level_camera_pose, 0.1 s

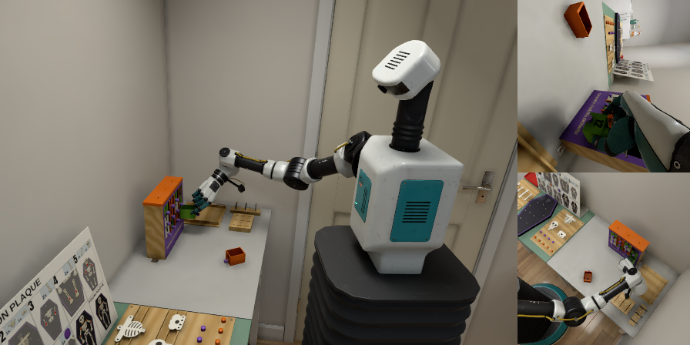R -216 718 1308, -72 69 -1, 1 0 -100, 24, tips 15 20 124, 15 73 125, 6 45 63, -10 42 56, -22 42 51. Base. Camera 831, 2 39 92, 100 -5 0
R446679577428569499501500400024t500500500i500500500m500500500r500500500l500500500 B500500500

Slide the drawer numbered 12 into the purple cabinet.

R445679576428569504494500400009t501516497i502485497l501500500
